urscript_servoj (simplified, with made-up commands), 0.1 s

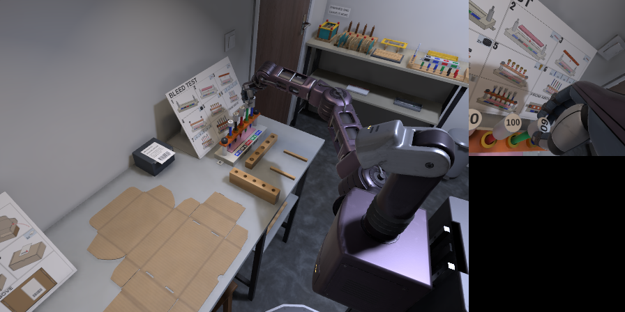R joints 112 69 -112 59 -102 60 -146, 535 -576 198, 1 0 -100, 77 -64 1, 15, tips 13 25 104, 20 52 105, 5 53 105, -8 36 47, -18 35 43. Torso joints 711. Base. Camera 191 380 843, 28 -67 -69, -91 -40 3
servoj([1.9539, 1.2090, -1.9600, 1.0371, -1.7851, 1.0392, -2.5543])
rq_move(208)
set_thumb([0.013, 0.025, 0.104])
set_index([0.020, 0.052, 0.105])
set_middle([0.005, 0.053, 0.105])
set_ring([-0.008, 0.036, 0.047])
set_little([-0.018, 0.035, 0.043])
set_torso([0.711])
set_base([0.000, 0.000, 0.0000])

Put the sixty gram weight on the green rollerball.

servoj([1.9381, 1.2135, -1.9615, 1.0442, -1.7872, 1.0225, -2.5434])
rq_move(254)
set_thumb([0.014, 0.036, 0.101])
set_index([0.019, 0.047, 0.104])
set_middle([0.006, 0.047, 0.102])
set_ring([-0.008, 0.035, 0.047])
set_base([0.000, 0.000, -0.0002])
